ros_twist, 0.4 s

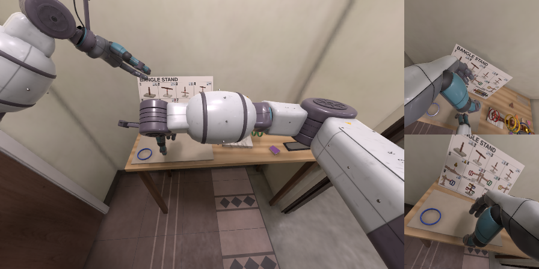R 613 183 117, -2 11 -99, 100 -6 -3, 68, tips 21 14 153, 33 102 154, 9 102 154. L 761 267 365, 14 -81 -58, -75 -47 47, 68, tips 22 -14 153, 33 -103 154, 9 -102 155. Base. Camera 230 6 554, 72 5 -70, 7 -100 0

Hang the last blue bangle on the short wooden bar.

right_twist: {linear: {x: 0.023, y: 0.232, z: -0.034}, angular: {x: -0.24, y: -0.03, z: 0.12}}
right_gripper: {position: 0.068}
right_thumb: {thumb_x: 0.000, thumb_y: 0.000, thumb_z: 0.000}
right_index: {index_x: 0.000, index_y: 0.000, index_z: 0.000}
right_middle: {middle_x: 0.000, middle_y: 0.000, middle_z: 0.000}
left_twist: {linear: {x: 0.000, y: 0.000, z: 0.000}, angular: {x: 0.00, y: 0.00, z: 0.00}}
left_gripper: {position: 0.068}
left_thumb: {thumb_x: 0.000, thumb_y: 0.000, thumb_z: 0.000}
left_index: {index_x: 0.000, index_y: 0.000, index_z: 0.000}
left_middle: {middle_x: 0.000, middle_y: 0.000, middle_z: 0.000}
cmd_vel: {linear: {x: 0.000, y: 0.000}, angular: {z: 0.000}}
